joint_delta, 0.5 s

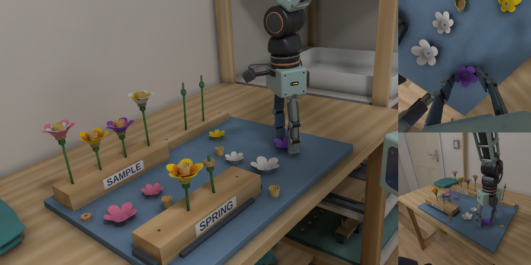R joints 4 45 12 108 -17 29 -60, 498 47 44, 0 0 -100, 98 -18 0, 65. Torso joints 367. Base. Camera -259 545 470, 86 -32 -40, -38 -92 -10

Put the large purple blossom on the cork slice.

R494474508510505516504494 B500500500
